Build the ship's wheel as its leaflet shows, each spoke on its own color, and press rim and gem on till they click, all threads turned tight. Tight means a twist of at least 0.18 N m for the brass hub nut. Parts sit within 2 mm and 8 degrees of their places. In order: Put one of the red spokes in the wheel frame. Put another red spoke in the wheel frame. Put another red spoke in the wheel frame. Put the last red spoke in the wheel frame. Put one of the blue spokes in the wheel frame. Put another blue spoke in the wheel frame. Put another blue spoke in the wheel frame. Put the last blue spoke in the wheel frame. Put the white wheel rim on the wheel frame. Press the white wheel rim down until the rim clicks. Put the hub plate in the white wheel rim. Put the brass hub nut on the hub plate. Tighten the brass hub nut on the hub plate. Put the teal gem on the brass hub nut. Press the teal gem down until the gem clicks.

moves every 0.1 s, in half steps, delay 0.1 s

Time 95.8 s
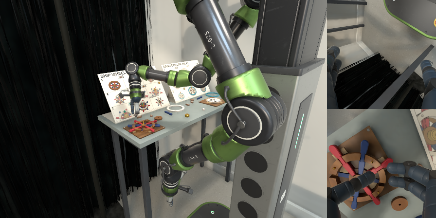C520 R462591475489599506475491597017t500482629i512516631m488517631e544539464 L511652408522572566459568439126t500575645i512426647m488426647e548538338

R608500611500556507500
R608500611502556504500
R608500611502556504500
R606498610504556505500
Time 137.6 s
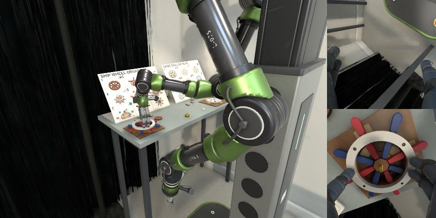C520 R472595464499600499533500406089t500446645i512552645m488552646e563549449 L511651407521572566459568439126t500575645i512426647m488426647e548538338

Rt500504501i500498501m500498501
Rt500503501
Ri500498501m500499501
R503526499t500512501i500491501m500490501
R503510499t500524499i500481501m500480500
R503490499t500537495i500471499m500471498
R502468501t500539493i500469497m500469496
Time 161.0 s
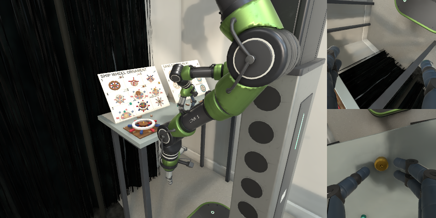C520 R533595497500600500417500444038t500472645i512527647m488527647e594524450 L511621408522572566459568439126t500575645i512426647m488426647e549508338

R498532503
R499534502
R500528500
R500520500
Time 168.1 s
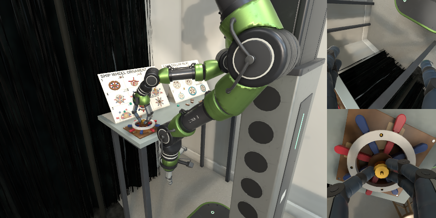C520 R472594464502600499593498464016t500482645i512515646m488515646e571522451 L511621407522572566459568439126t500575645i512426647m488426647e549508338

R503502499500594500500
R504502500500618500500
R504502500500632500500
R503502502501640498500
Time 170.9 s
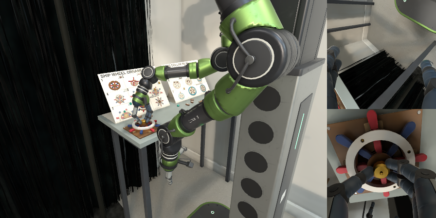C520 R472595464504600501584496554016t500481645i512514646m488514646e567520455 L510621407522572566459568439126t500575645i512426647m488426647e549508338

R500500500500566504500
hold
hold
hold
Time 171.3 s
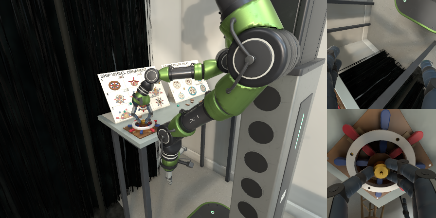C520 R472595464503600499599497511016t500481645i512514646m488514646e571522453 L511621407522572566459568439126t500575645i512426647m488426647e549508338

hold
hold
R502498501501498503500t500505499i500496499m500497499
R502498501501498505500t500499500i500499500m500499500
R500498500501496505500t500498500i500501500m500501500
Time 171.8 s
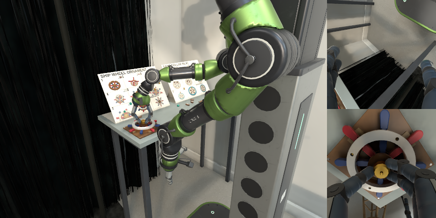C520 R472595464502600500599498510017t500480645i512515646m488515646e572522453 L511621407522572566459568439126t500575645i512426647m488426647e549508338

R500498500501494503500t500497500i500503500m500503500
R500500500499486502500t500497500i500504500m500504500
R500500500500476500500t500497500m500504500
R502500501500456500500t500500499i500502500
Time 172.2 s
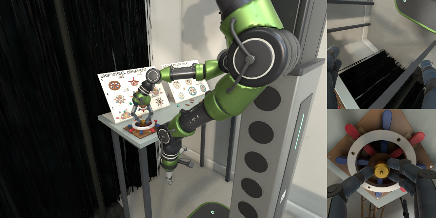C520 R472595463500600500599500515024t500477645i512518646m488518646e573522453 L511621407522572566459568439126t500575645i512426647m488426647e549508338

R503498499500432500500t500501500i500503500m500504500
R503498499500404500500t500500501i500504500
R501498498500380500500t500499501
R500498500499368502500
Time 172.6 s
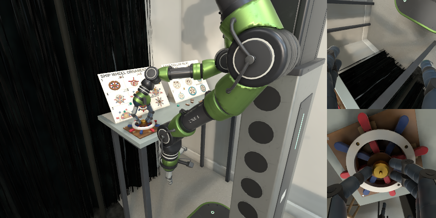C520 R472595463501600501584499554028t500477646i512521646m488522646e570521455 L511621407522572566459568439126t500575645i512426647m488426647e549508338

R498498499499362502500m500501500
R498498499497360501500
R501498498498360499500
R503498499499360497500
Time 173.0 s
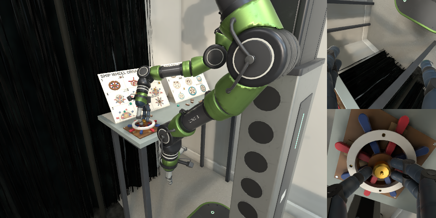C520 R472595463499600501521500598029t500476646i512523646m488523646e558517459 L511621408522572566459568439126t500575645i512426647m488426647e549508338

R503498499501360498500
R503496499501360498500
R504496498501360498500
R504496500501362498500
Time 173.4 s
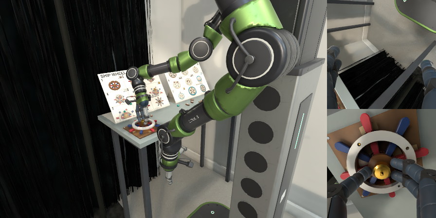C520 R472595464499600500443499582029t500476646i512523646m488523646e543509461 L510621408522572566459568439126t500575645i512426647m488426647e549508338

R505498499502362497500
R504498500502360497500
R504498500504360498500
R503498499503360499500
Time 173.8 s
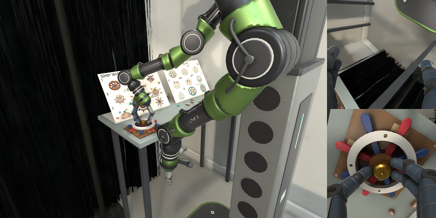C520 R472595464499600499401499517029t500476646i512523646m488523646e533502458 L510621408522572566459568439126t500575645i512426647m488426647e549508338

R502498501503360499500
R502498501503360499500
R503498502504360500500
R504498500504360500500
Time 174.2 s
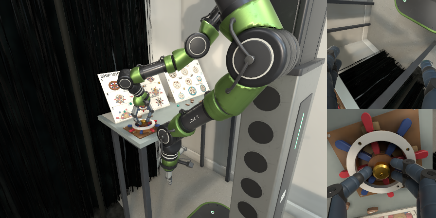C520 R472595464500600499420499440029t500476646i512523646m488523646e536505452 L510621407522572566459568439126t500575645i512426647m488426647e549508338

R503498502503360502500
R502498501503360502500
R502498501503360502500
R502498501503360502500
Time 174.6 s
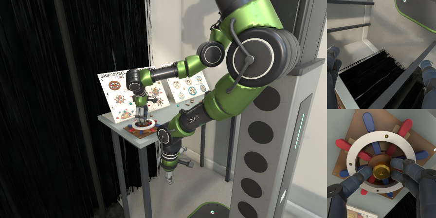C520 R472595464501600499488499401029t500476646i512523646m488523646e550514449 L511621407522572566459568439126t500575645i512426647m488426647e549508338

R502498501501360503500
R500498500501360503500
R500498500500364504500
R499498502501380505500
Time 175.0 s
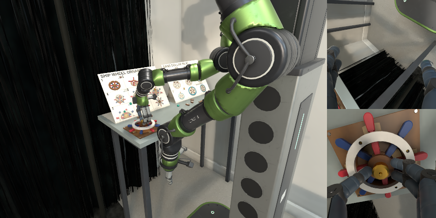C520 R472595464502600500564498423029t500476646i512523646m488523646e565520450 L511621407522572566459568439126t500575645i512426647m488426647e549508338

R499496502500402507500
R497496501501436505500
hold
R500500500499488502500
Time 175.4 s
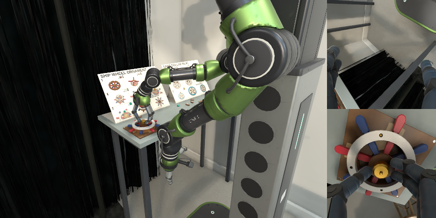C520 R472594464500600501594500466029t500476646i512523646m488523646e572522451 L511621408522572566459568439126t500575645i512426647m488426647e549508338

R502500501
hold
hold
hold
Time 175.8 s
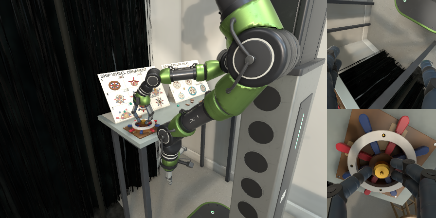C520 R472595464500600500595500469029t500476646i512523646m488523646e573522451 L511621407522572566459568439126t500575645i512426647m488426647e549508338

R501500498500502500500t500506500i500495500m500495500
R501500498500504500500
R501500498500504500500t500506500
R503500499500506500500t500500499i500495500m500495500
R502498501500514500500i500495500
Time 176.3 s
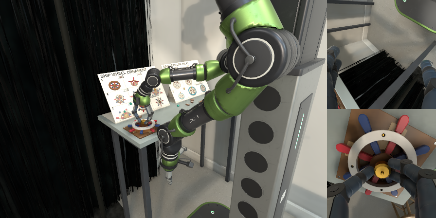C520 R472595464500600500594500467021t500480646i512519646m488518646e573522451 L511621407522572566459568439126t500575645i512426647m488426647e549508338

R502498501500524500500t500502499i500499500m500501500
R502500501500546500500t500509498i500498499m500497499
R502500501500568500500t500515495i500494497m500493497
R503502499500596500500t500515495i500492497m500490496
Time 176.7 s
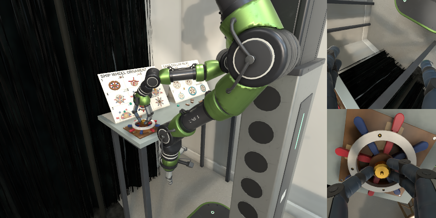C520 R472595464500600500589500455020t500480645i512517647m488518647e572522451 L511621407522572566459568439126t500575645i512426647m488426647e549508338

R503502499500618500500t500515495i500492497m500489496
R503500499500632500500t500515494i500491497m500488496
R503500499500638500500i500492497
R503500499501640498500
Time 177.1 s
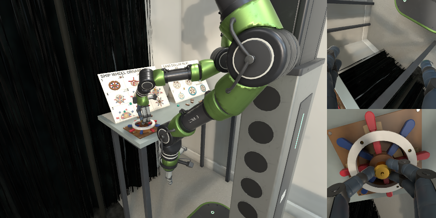C520 R472595464500600499547499412017t500482645i512515646m488517646e564520450 L511621408522572566459568439126t500575645i512426647m488426647e549508338

R503500499501642498500
R503500499501640498500
R503500499499640497500
R503500499499640497500
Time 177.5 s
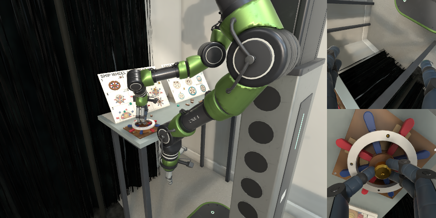C520 R472595464499600500469499405016t500483645i512516646m488517646e549513449 L511621407522572566459568439126t500575645i512426647m488426647e549508338

R503500499499640497500
R503500499498640496500
R503500499498640496500
R503500499497640498500
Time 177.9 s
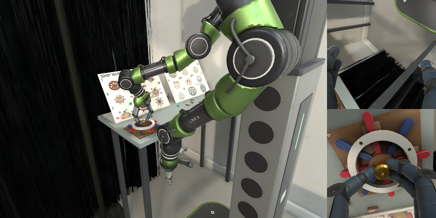C520 R472595464499600501410499457016t500483645i512516646m488517646e536505452 L511621407521572566459568439126t500575645i512426647m488426647e549508338

R503500499498640499500
R502500501497642501500
R502500501496642500500
R502500501496642500500
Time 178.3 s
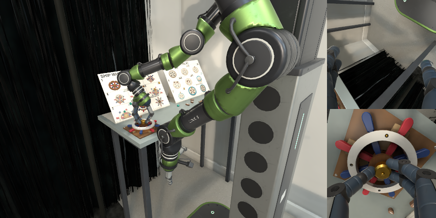C520 R472595463500600501406499535016t500483645i512516646m488517646e533502458 L510622407522572566459568439126t500575645i512426647m488426647e549508338

R502500501496640500500
R502500501497640501500
R502500501496640502500
R502500501498642503500t500513495i500491497m500487495
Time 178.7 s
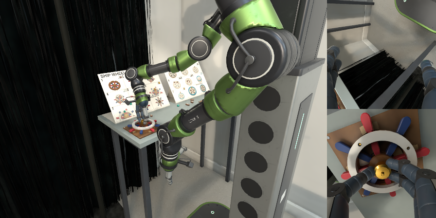C520 R472595463501600501461499592016t500483645i512516646m488517646e543509461 L510621407522572566459568439126t500575645i512426647m488426647e549508338

R503500502498642503500
R503500502498640503500
R504500500498640503500
R504500500498640503500
